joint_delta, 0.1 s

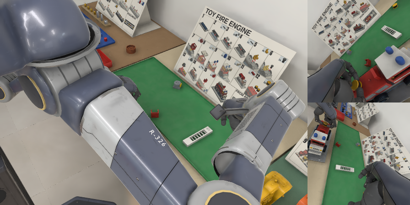R joints 78 79 -99 94 108 -58 -55, 441 -288 192, 0 0 -100, 47 88 0, 41, tips 15 8 125, 15 85 125, 7 44 75, -10 40 66, -22 39 60. L joints -20 -10 -32 115 -38 -85 44, 320 41 99, 1 12 -99, -100 -1 -1, 9, tips 17 -30 107, 18 -63 108, 6 -44 64, -10 -43 56, -22 -42 51. Torso joints 693. Base. Camera -5 -564 748, 43 59 -68, 81 -58 1

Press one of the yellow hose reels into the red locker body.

R500500500500500500500501t500500500i500500500m500500500r500501499l501500500 L497499497496492499505491t500497498i501505498m500500500r500500500l500500500
